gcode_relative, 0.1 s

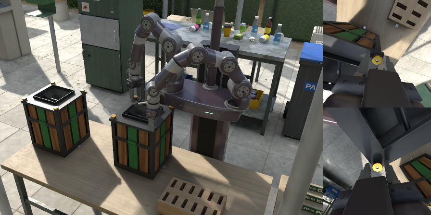R 59 -437 374, 0 0 -100, 93 -37 0, 41. L 300 -185 374, 0 0 -100, 98 20 0, 41. Base. Camera 1524 463 1323, -77 -38 -51, -45 89 2

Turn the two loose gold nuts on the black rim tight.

T2 G91 G1 X0.1 Y0.7 Z0.1 A0.1 B0.2 C0.3 S41.5
